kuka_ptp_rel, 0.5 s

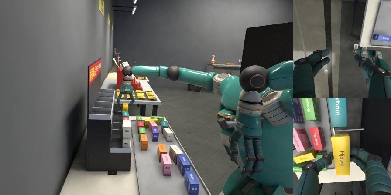R joints 99 73 -77 46 99 -86 -4, 609 -514 893, 3 0 -100, 100 0 3, 31, tips 0 -24 146, 12 24 147, -12 24 147. L joints 72 136 -51 128 -58 76 -72, 302 437 992, 0 0 -100, 1 -100 0, 62, tips 0 40 145, 12 -39 146, -12 -39 146. Torso joints 410. Base. Camera 638 997 1293, -11 -97 -21, -99 10 6

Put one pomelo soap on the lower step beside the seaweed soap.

R: PTP_REL {A1 -2.95, A2 0.23, A3 0.48, A4 2.05, A5 0.04, A6 2.72, A7 1.24}
R: GRIP(16.4)
R: SET_thumb({thumb_x 0.0, thumb_y -2.6, thumb_z 0.5})
R: SET_index({index_x 0.0, index_y 2.2, index_z 0.0})
R: SET_middle({middle_x 0.0, middle_y 1.4, middle_z 0.0})
L: PTP_REL {A1 0.00, A2 0.00, A3 -0.05, A4 -0.03, A5 -0.01, A6 -0.02, A7 -0.05}
L: GRIP(61.7)
